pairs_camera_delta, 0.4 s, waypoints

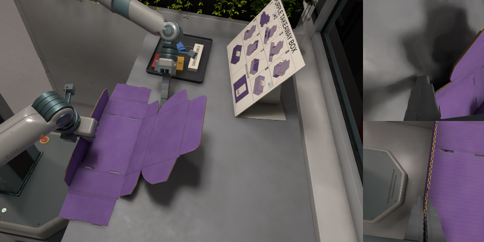R -301 55 876, 0 31 95, 99 16 -5, 2. L -64 -51 968, -11 98 14, -9 13 -99, 0. Base. Camera 1565, 7 -61 -79

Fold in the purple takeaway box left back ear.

R: position x=-1 y=-1 z=+1 rotation rx=+0.0 ry=-0.2 rz=+0.2 grip=-2 | L: position x=-68 y=+0 z=-27 rotation rx=+8.5 ry=+3.1 rz=-3.8 grip=+1 | base forward=+0 left=+0 turn_left=+0.0
